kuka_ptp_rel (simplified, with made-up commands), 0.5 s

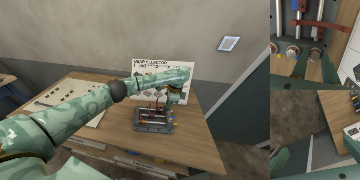R joints 142 31 -119 43 -128 157 121, 516 -369 481, 0 0 -100, 0 100 0, 110. L joints 80 -3 -72 59 107 -120 20, 534 -31 98, 1 0 -100, 98 19 1, 27. Torso joints 360. Base. Camera 137 30 524, 70 27 -66, 36 -93 0

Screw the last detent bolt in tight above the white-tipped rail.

L: PTP_REL {A1 3.35, A2 0.89, A3 -6.25, A4 0.47, A5 3.25, A6 5.18, A7 56.51}
